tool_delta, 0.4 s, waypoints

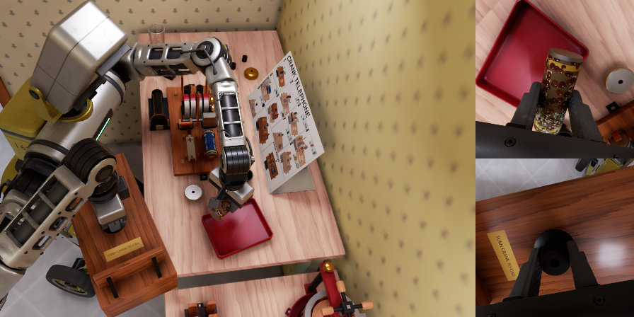R -178 790 371, 0 100 1, -48 0 88, 32. L 75 995 525, 0 100 0, -74 0 67, 35. Base. Camera 1844, 8 83 56, 99 -10 0

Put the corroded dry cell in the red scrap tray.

R501501496500500500469 L502476519500500509465 B500500500
